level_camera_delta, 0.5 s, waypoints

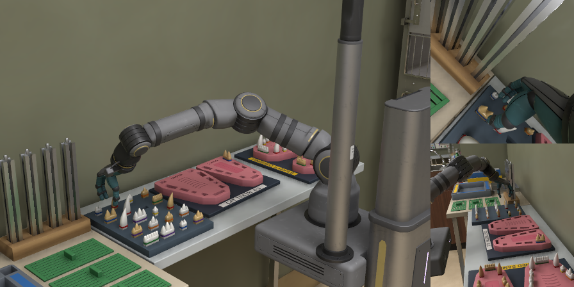R -279 720 1540, 0 100 0, -71 0 71, 40, tips 13 13 105, 17 66 105, 3 66 106. Base. Camera 1605, 0 34 94, 100 0 0

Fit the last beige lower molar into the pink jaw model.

R500546501500501501481t500510500i500490500m500489500 B500500500
